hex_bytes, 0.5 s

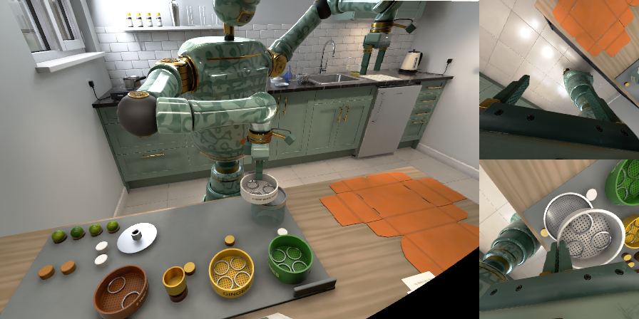R 54 387 558, 0 100 0, -7 0 -100, 4. L 497 134 884, 0 100 0, -76 0 -64, 110. Base. Camera 1366, -1 51 86, 100 2 0

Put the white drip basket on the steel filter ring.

9766FF7D98157FB84EFFB8027FC802800800800000800800800
